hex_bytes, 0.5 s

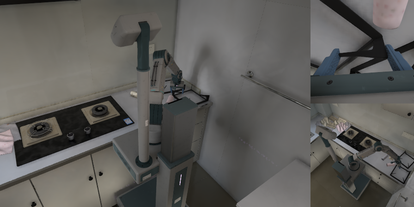R 211 950 1591, 12 94 32, -98 5 22, 85. Base. Camera 996, 1 56 83, 100 -2 0

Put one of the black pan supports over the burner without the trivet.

7787DC674800800800508800800800
